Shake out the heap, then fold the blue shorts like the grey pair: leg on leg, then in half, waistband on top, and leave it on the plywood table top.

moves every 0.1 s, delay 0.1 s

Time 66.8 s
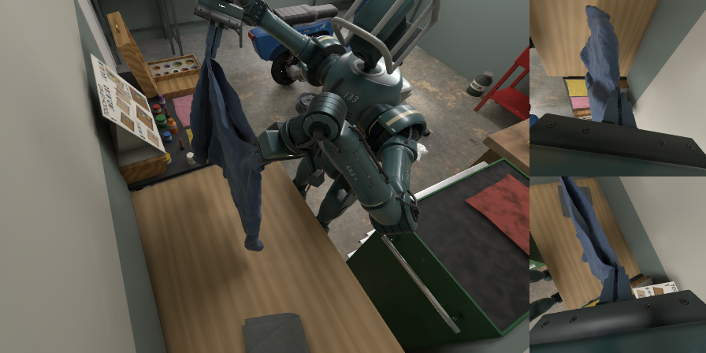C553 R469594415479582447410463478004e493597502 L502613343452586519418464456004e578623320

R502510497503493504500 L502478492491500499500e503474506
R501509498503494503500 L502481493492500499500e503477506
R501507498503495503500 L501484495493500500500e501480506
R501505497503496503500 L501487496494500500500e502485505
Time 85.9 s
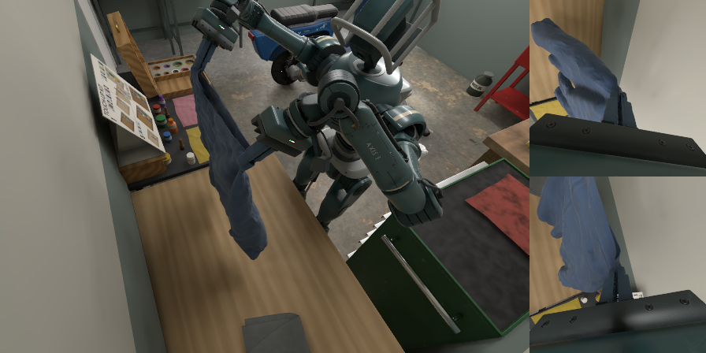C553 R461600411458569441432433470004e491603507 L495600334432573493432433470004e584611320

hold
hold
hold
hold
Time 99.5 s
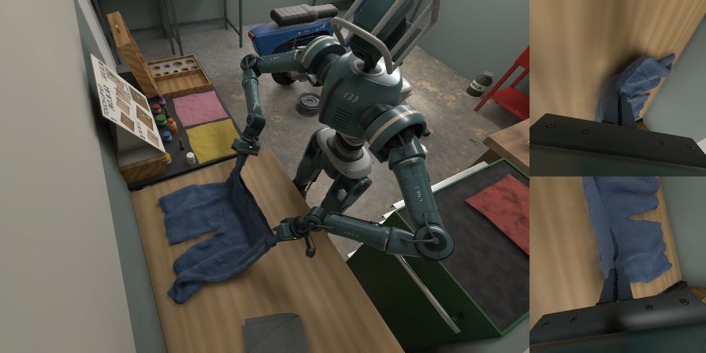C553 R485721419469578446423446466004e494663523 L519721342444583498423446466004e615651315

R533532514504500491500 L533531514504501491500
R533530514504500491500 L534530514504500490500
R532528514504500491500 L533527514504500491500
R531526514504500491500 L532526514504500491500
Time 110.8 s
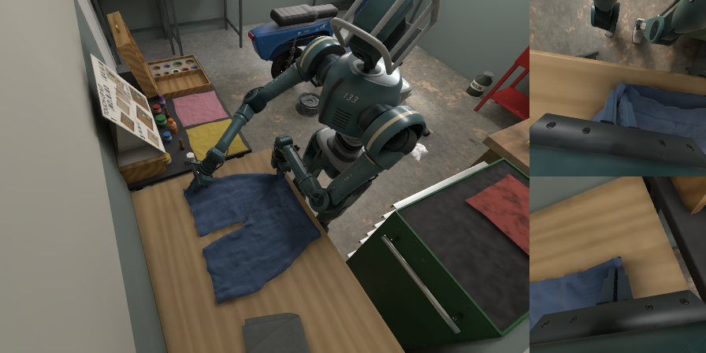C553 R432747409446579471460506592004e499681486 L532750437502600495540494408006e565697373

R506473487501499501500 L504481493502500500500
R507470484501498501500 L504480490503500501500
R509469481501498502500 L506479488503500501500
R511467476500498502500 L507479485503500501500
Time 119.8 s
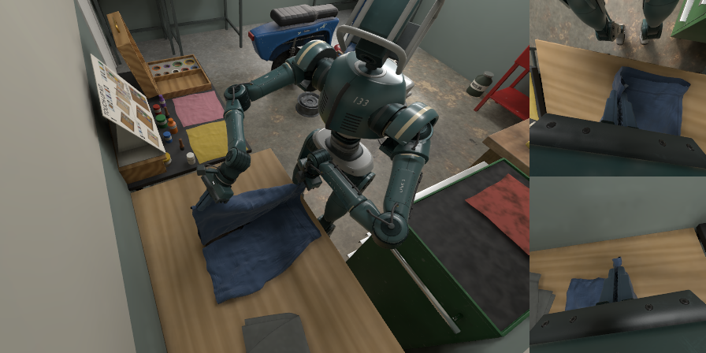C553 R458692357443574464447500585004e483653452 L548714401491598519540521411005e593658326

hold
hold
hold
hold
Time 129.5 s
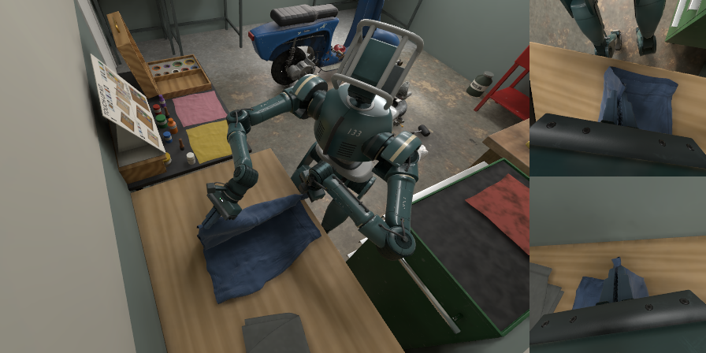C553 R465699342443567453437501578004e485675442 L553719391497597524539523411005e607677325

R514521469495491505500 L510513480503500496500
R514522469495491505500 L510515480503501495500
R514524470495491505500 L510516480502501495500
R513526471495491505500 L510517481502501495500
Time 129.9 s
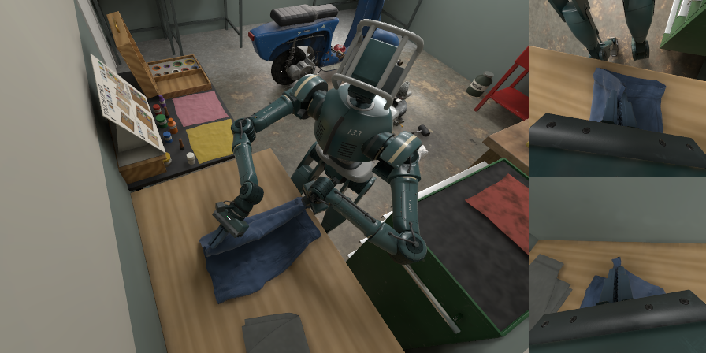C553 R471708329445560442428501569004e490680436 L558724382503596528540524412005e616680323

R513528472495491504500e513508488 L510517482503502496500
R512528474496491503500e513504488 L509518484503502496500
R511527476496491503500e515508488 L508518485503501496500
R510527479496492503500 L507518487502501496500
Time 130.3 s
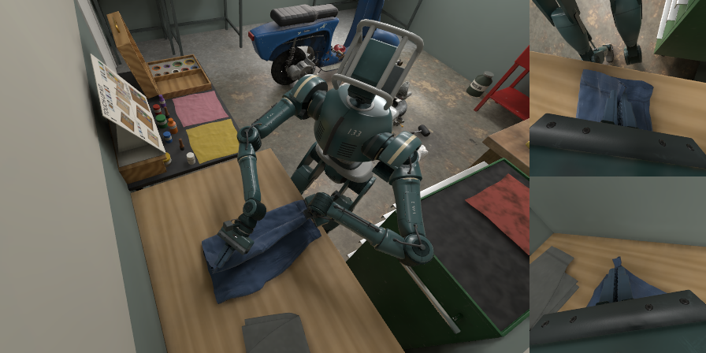C553 R476719317449552431420500559004e496684430 L562732375510594531540525412005e623683323

R508525482496493503500 L507517488502501497500
R507522484496494502500 L506515490502501497500
R506520487497495502500e516507490 L505513492
R505517490498496502500e514503490 L503511494501500498500
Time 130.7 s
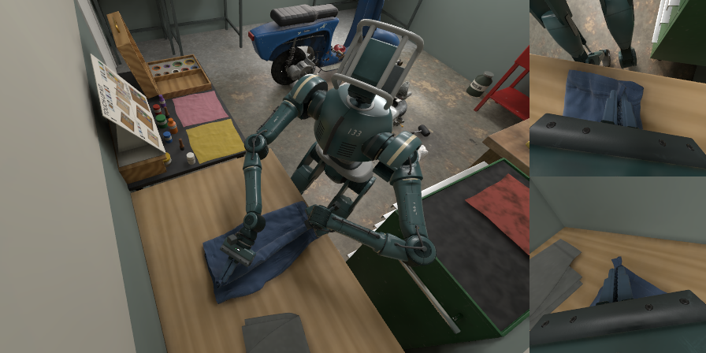C553 R479730309455546424414500551004e504690426 L565739369516593534540526412005e626685323

R503512492498497501500e512502492 L503509495501500498500
R502507495499498500500
L501501499
hold
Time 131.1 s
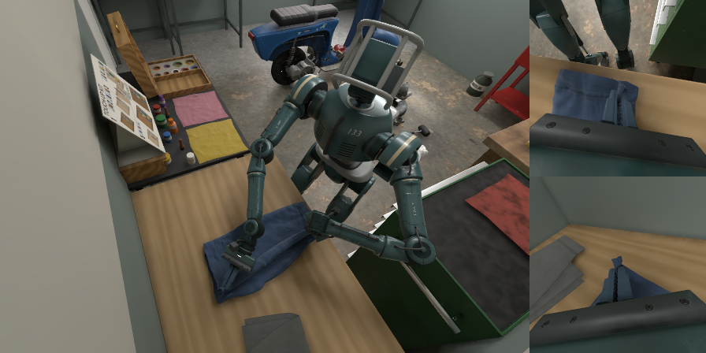C553 R481735305458544420412500547004e509691422 L566743367518592535540526412005e627686324

hold
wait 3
R499503498500499500500 L500502499502500501500
R499507497 L501505497503500501500
R500510495501498500500 L502507496504500501500
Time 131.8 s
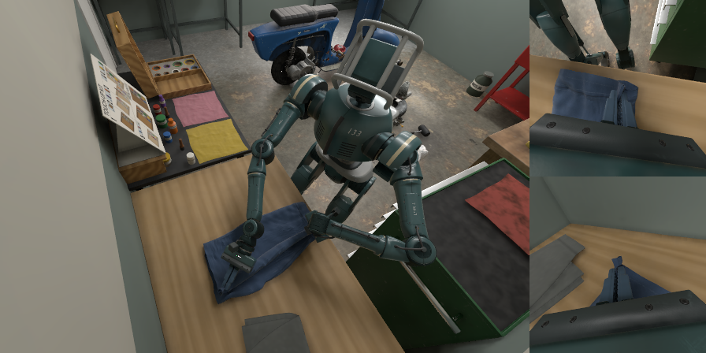C553 R481736305459544420411500546004e510691422 L566743367517592536540527413005e627686324

R500510494501498500500 L503507497504500502500
R499509494501498500500 L503507497504500502500
R499507496 L502506497504500502500
hold
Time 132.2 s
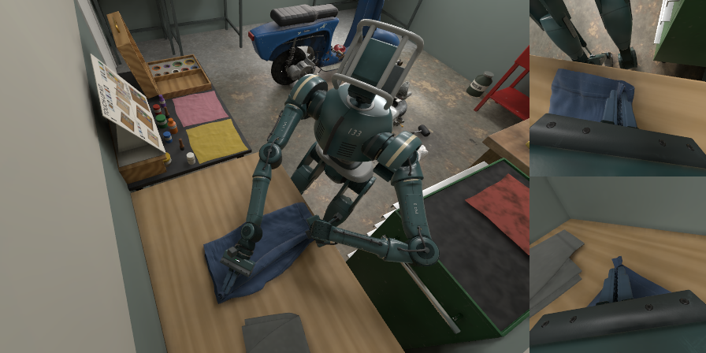C553 R481740303461545420410500544004e517692418 L567746365515590541539533414005e631688324

R500501499
hold
R500500500
hold
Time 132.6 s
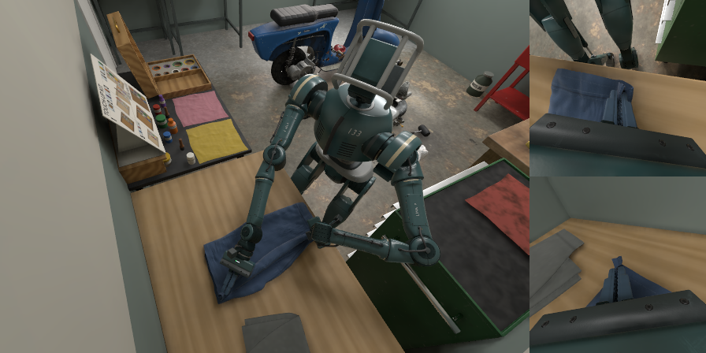C553 R481741303461545420410500544004e521692416 L567747365514589542539534415005e632688324

L500500500
hold
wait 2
R500500500500500500540 L501500500500500500540
R500499500500500500540 L501499499500500500540
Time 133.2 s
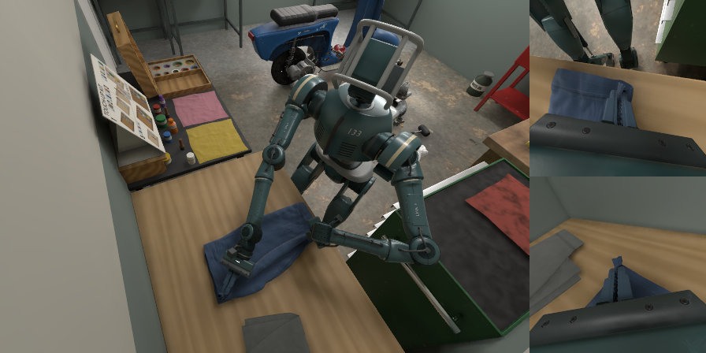C553 R481741303461545420410500544004e520692416 L567747365514589542539534415005e632688324

R500499500500500500540 L501499498500500500540
R500499500500500500535 L500498498500500500532
R500499500 L500499498
L501499498
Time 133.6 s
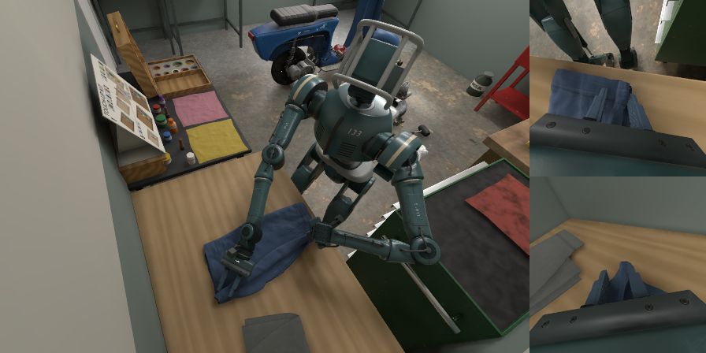C553 R481740303461545420410500544038e520692416 L567746364514589542539534414041e632688324

R500499500 L501499498
R501498500 L501497498
R502492503 L501490497
R504484507 L501483495
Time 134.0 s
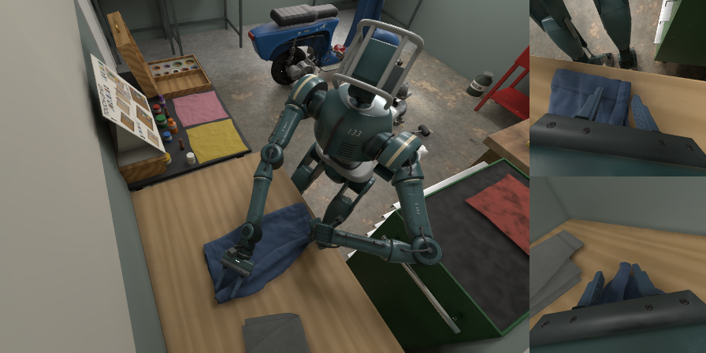C553 R481739303461545420410500544051e519692417 L568745363514589542539534414050e632687324

R504478512 L501478494
R507476515 L501477494500501500500
R508477518502498498500 L501479494498504501500
R510478521504497498500e470480520 L501481495497507502500
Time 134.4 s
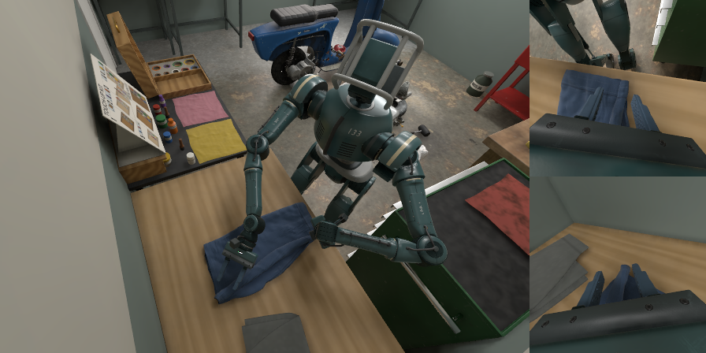C553 R483730308461545420410500544051e504689425 L568736361515590542538534414050e634684323

R511480525506497497500 L500483495496509503500e498487497
R513480529507496497500 L500483495495510504500e497489498
R512481532507496497500 L500485495494511504500e499491498
R513483533507496497500 L500487496495511504500
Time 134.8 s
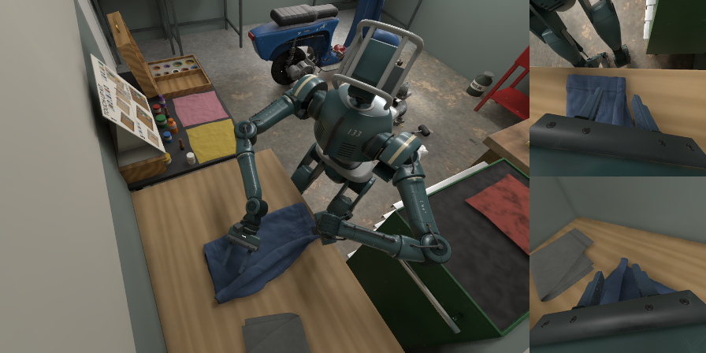C553 R487721319467553422408499539051e492680434 L568729359515593533524529408050e633679322

R513486534507496497500 L499489496495510504500
R513488535507496497500 L499491497495510504500
R512491534506496497500 L499493498496509504500
R511494532505497497500 L500495498496508503500
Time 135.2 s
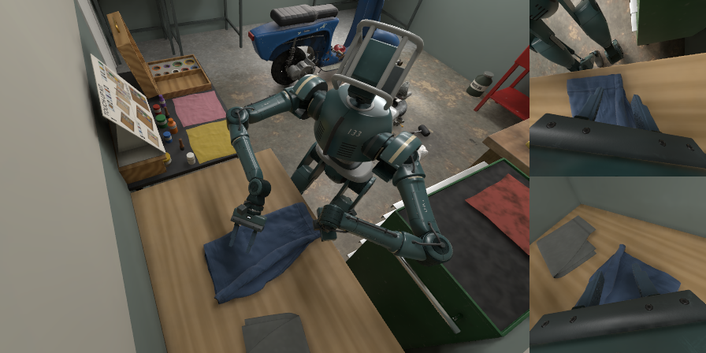C553 R492715334473561426406499534051e483673445 L568724358514596524508523403050e632677322

R510497529505497498500 L500497498497507502500
R508498524504498498500 L499499499497506502500
R505499514503499499500e496492509
hold
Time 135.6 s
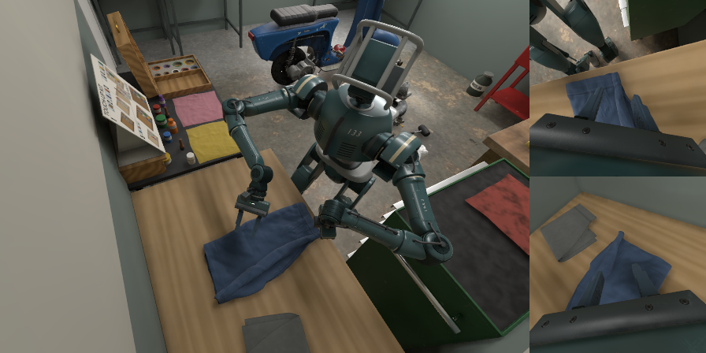C553 R496713345477566429405500531051e479670454 L568723357513598518498519402050e632676322

hold
hold
R501500507501498500500 L497500498500502501540
R503500515502496500500 L495500497499504501540
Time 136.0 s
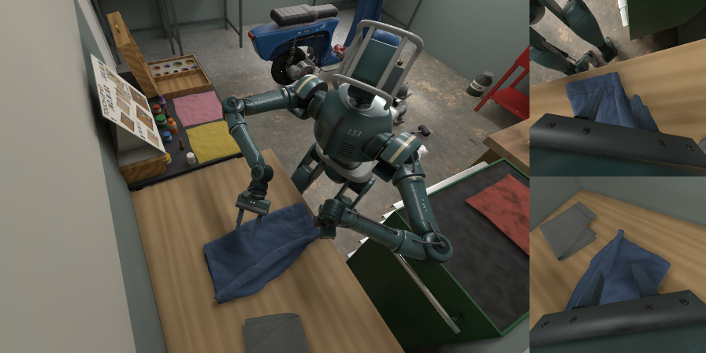C553 R496713346477567429405500530051e479669454 L568723357512598518498519402050e632676322

R505500523503495499500 L492500496499506502540
R507501527503494499500 L490501496499507502540
R509502532504492499500 L487502495498508502539
R511502536505491499500 L485502495497509503500
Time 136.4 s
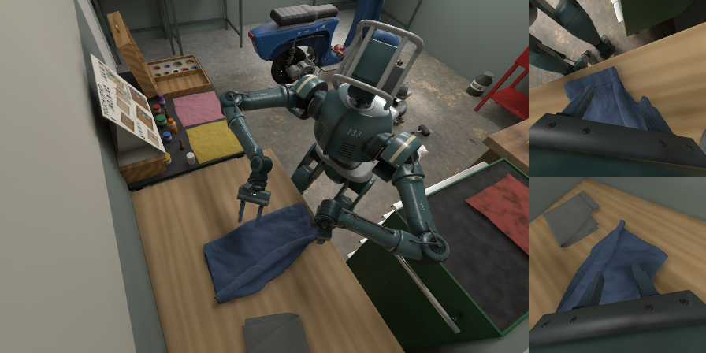C553 R498713356483570430403499522051e476668462 L564723355511598516489517402084e629676322

R514502538506490499500e495492529 L482502494497511503500
R518502539506489499500e496491529 L480503493498512504500
R521503538506489499500e498492526 L477504493497513504500
R524504536507488499500 L475505493497513504500e481501502
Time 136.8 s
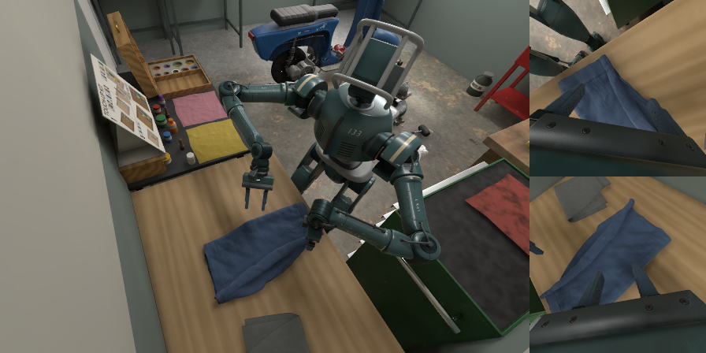C553 R505714372494575435400499507051e474665474 L556724352509599510472512405110e623676322

R528504531507488499500 L472506493497514504500e479500503
R532503526507487500500 L470506492497514505500
R535506522508487500500 L469508492496515505500
R536507519508488501500 L467508492496515504500
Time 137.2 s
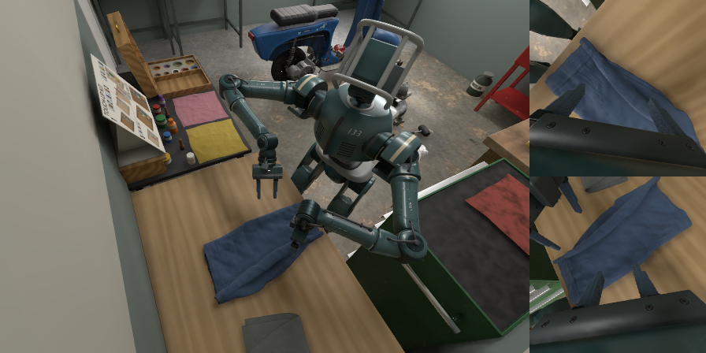C553 R517716385506582442401499489051e473662481 L544727349504600504453506412110e614677323

R536508517507489502500 L465508493497515503500
R535510516507489502500 L464510494498514503500
R534512515506490501500 L459512494499514502500
R531513513506491501500e502500479 L457515495500514501500
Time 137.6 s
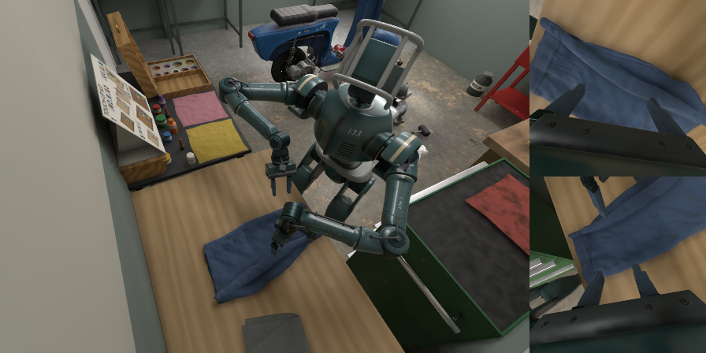C553 R532720392512587453404498473051e474662475 L529731346501600500435501424110e603678326

R528512512505492501500e503499479 L458517497500513501500
R525510510504492501500 L463519498499512501500
R520508508504494500500 L473520498499511501500
R515506506503496500500 L483520498500509501500
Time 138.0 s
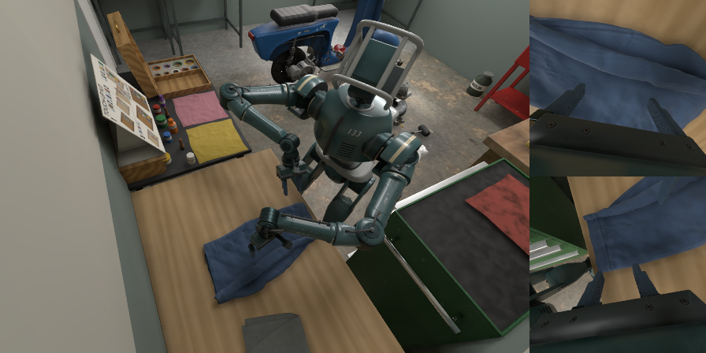C553 R543725397516590460408499462051e475662466 L513738345500600500421500438110e588680334

R509503503 L492521499500505500500
R504501501500499500500 L496520499500502500500e496506505
L498519500e498507504
L499516499e500507503
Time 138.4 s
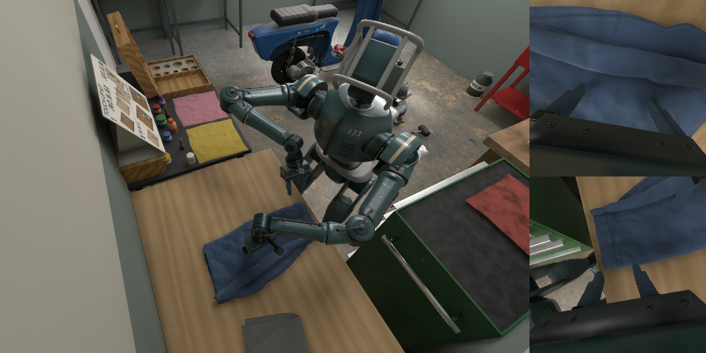C553 R546726398517591462409500459051e476663462 L509747344501600500417500444110e584684338

L500510500e501503501
hold
hold
hold
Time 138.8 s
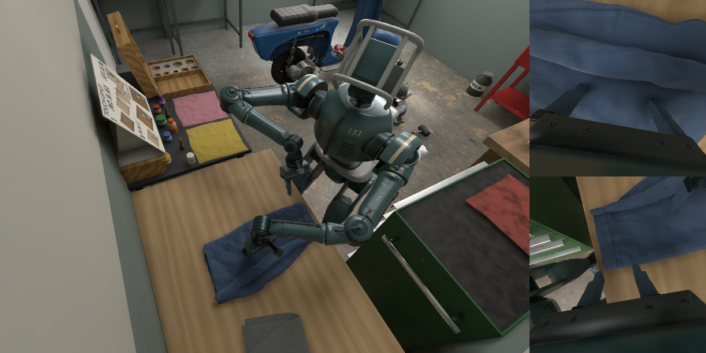C553 R546726398517591462409500459051e476663462 L509750344500600500417500444110e583685339

L503500495
L506500491
L508500488
L509500487
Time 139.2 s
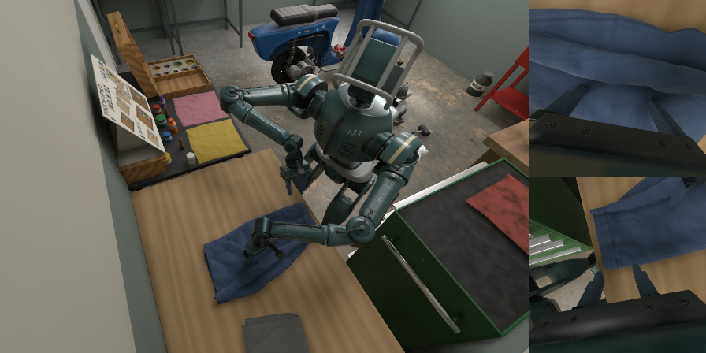C553 R546726398517591462409500459051e476663462 L511750342500600500418500443110e585685338

L510500486
L510500486
L510500485
L510500485
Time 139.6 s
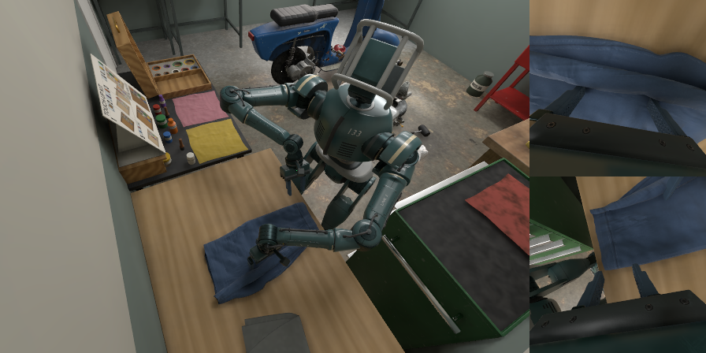C553 R546726398517591462409500459051e476663462 L515750336500600500417500444110e589685335

L510500485
L509500487
L508500488
L507500490
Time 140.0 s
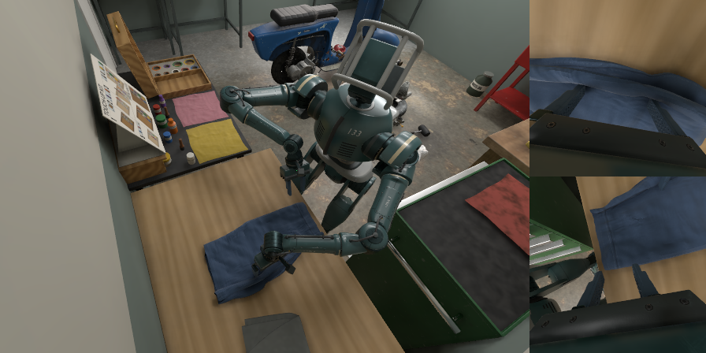C553 R546726398517591462409500459051e476663462 L519750330500600500418500443110e593685332

L504500493
hold
hold
hold
hold
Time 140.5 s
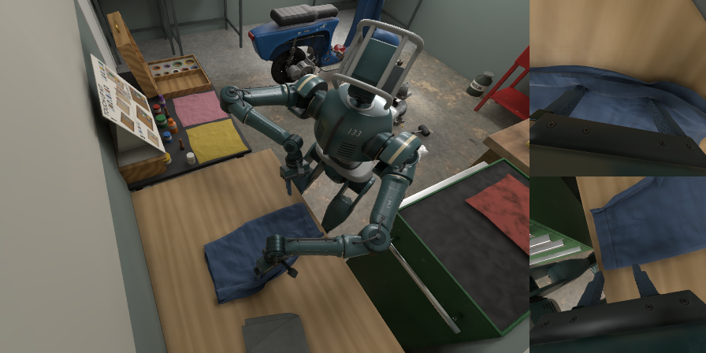C553 R546726398517591462409500459051e476663462 L520750328500600500417500444110e595685332

L504500495
L507500490
L509500486
L509500486
L510500486
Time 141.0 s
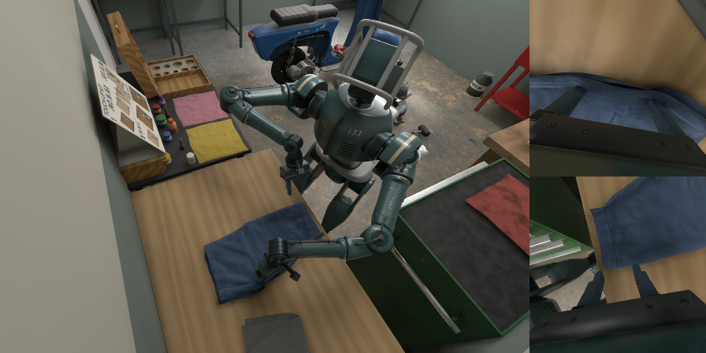C553 R546726398517591462409500459051e476663462 L523750324500600500417500444110e597685330

L510500486
L510500486
L509500486
L509499486e507495496
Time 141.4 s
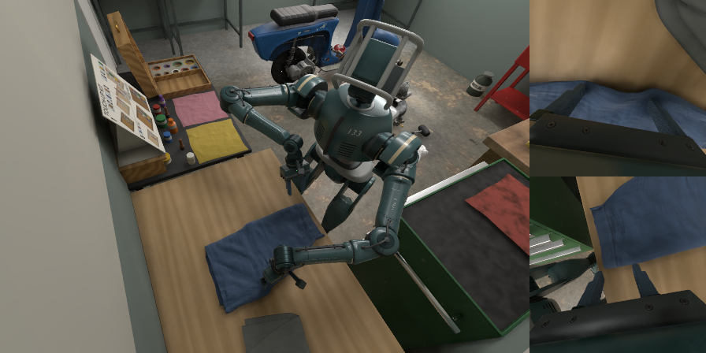C553 R546726398517591462409500459051e476663462 L527750319500600500417500444110e601685329

L508496487
L506491490
L504487493
L502484497
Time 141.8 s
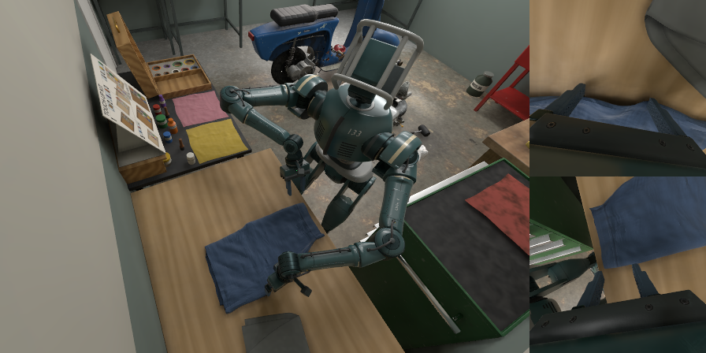C553 R546726398517591462409500459051e476663462 L530748313500600500418500443110e603683327

L499484499
L498485501
L497485501
L497485501
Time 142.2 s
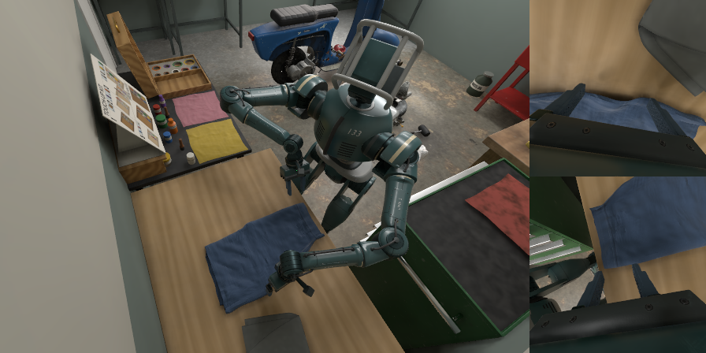C553 R546726398517591462409500459051e476663462 L530742312500600500417500444110e604680327

L496486501
L497492501
L499497500
hold
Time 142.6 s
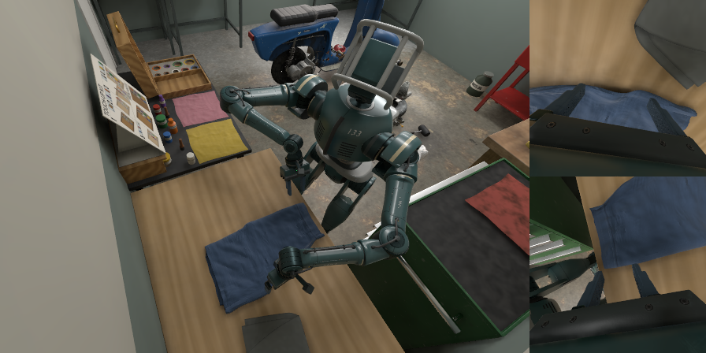C553 R546726398517591462409500459051e476663462 L529736313500600500417500444110e603678327

hold
Le499493499
Le500487499
Le500483499
Le498482499
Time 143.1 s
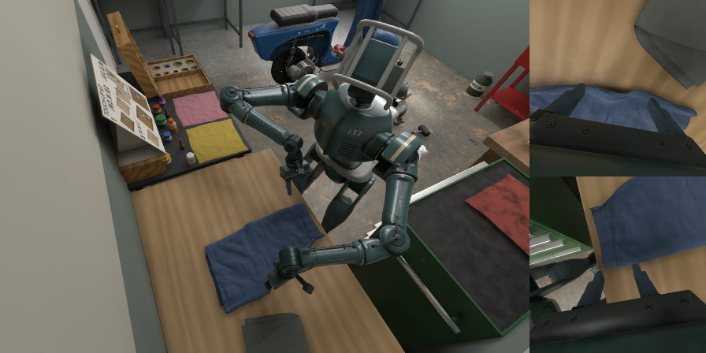C553 R546726398517591462409500459051e476663462 L529736313500600500417500444110e603675326

Re500501500 Le497480500
L500500500e497480500
Re500500500 Le496480502
L501500499e497485502
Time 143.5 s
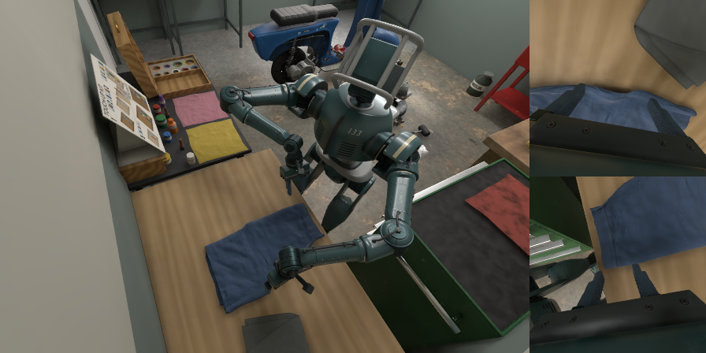C553 R546726398517591462409500459051e476662462 L529736313500600500417500444110e602667326

hold
hold
hold
hold
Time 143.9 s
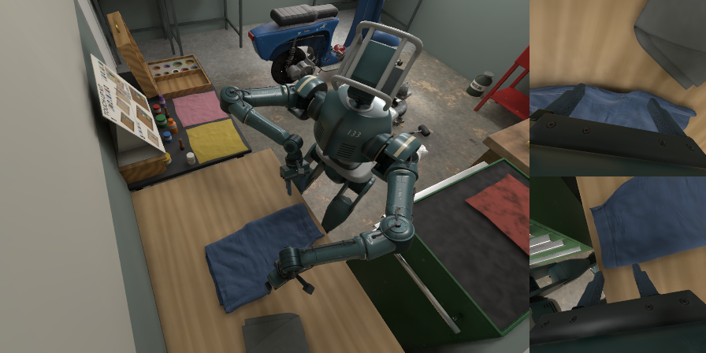C553 R546726398517591462409500459051e476663463 L529736313500600500417500444110e601663327

R501502499500500501510 L505499505501500500460
R502503499 L510497511501501500460
R503505498500500501500 L516494517501502501460
R504506498500500501500 L519493522502502501460
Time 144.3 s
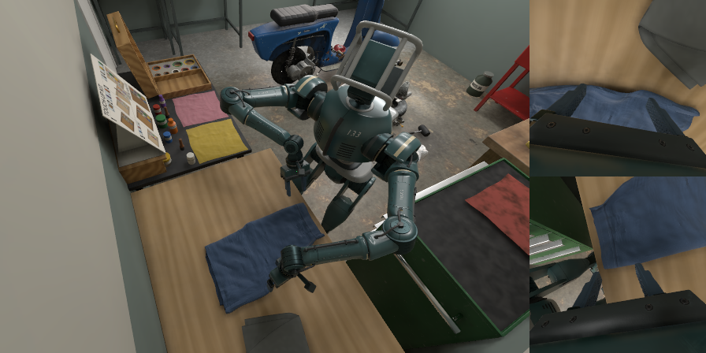C553 R547726398516591462409499459061e476663461 L531736315500600501417500444101e603663326

R505507497500500502500 L523493527502502501460
R506508496500500502500 L525494530502503501500e526490495
R507509496500500502500 L527496534503503501500
R506509496500500503500 L529497536503503501500
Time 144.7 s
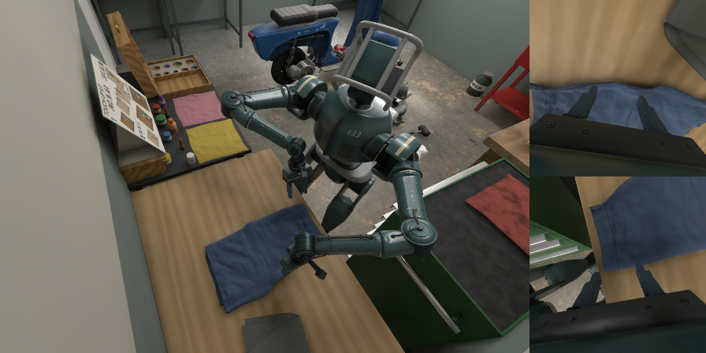C553 R549729397514592462409497459061e478665457 L540733326498600502415500447065e614659323

R506509496499500503500 L530499538503504503500
R507510496499500502500 L529500538503504504500
R507510496500500502500 L528503539503504505500e528501499
R507510496500500503500 L527506538502504505500e524501500
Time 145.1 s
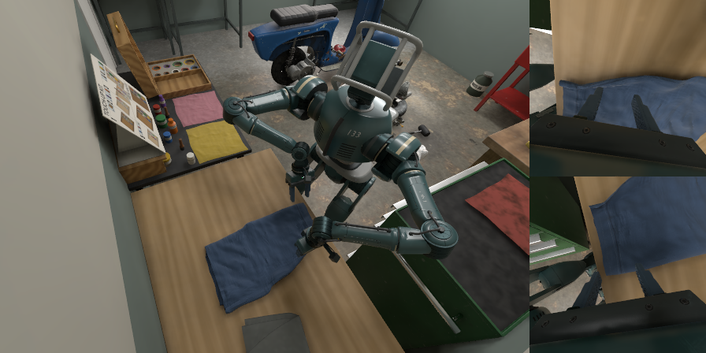C553 R552733395511592462409493459061e480668451 L552732341494600506412498452052e627659322

R506509496500500503500 L525508535502503505500
R506508496500500502500 L524510534502503505500
R505507497500500502500 L520510530502503504500
R505506497499500502500 L517510526502503504500
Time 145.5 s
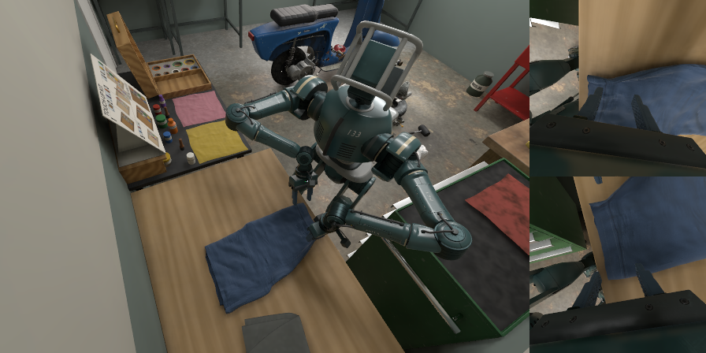C553 R554737393507592462409490459061e483670445 L563735356486599509411491456052e636661322

R503505498 L514509520
R502504498500500501500 L510507515501501502500
R501502499 L505504508
Re501498498 L502501503
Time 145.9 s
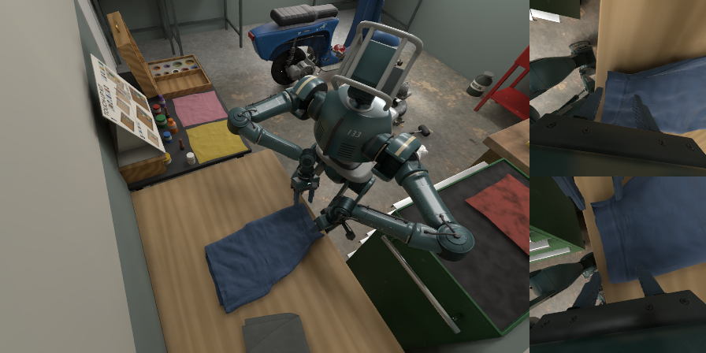C553 R556739392505592461409488459061e485672442 L569739365482598511410488459052e640664322

hold
hold
R500504500 L500504500
R500509500 L500509501
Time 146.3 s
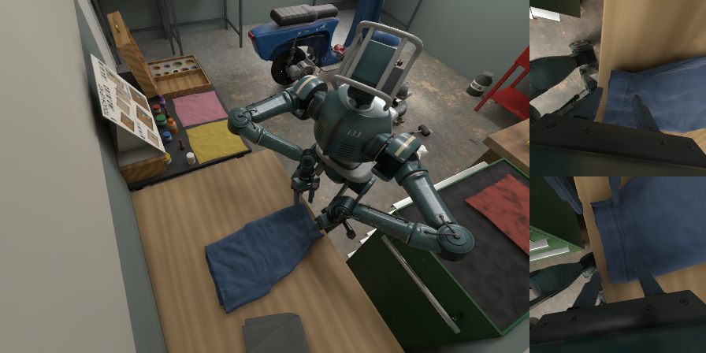C553 R556739392505592461410488459061e485672442 L569739366482598511410488459052e640664322

R500514500 L500514501
R500517499 L499518501
R500519499 L500520502e491506499
R500519499 L500519503
